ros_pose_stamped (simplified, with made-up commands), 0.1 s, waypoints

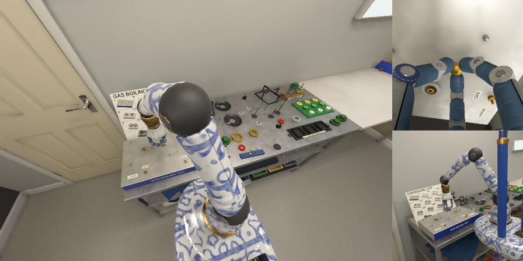R 448 187 1006, 0 -1 -100, -95 31 0, 9, tips 0 -14 146, 10 5 147, -12 6 146. Base. Camera 13 128 1595, 61 -19 -77, -31 -95 0
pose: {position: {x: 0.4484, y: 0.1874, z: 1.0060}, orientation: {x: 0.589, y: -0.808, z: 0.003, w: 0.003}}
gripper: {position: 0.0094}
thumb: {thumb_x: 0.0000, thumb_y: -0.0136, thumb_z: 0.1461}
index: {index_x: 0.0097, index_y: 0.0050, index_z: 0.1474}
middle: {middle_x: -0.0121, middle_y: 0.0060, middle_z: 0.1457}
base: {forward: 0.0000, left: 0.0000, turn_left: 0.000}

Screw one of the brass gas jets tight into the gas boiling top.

pose: {position: {x: 0.4601, y: 0.2206, z: 1.0037}, orientation: {x: 0.650, y: -0.760, z: 0.001, w: 0.000}}
gripper: {position: 0.0005}
thumb: {thumb_x: -0.0010, thumb_y: -0.0044, thumb_z: 0.1414}
index: {index_x: 0.0007, index_y: -0.0010, index_z: 0.1424}
middle: {middle_x: -0.0021, middle_y: -0.0015, middle_z: 0.1393}
base: {forward: -0.0004, left: -0.0002, turn_left: 0.000}
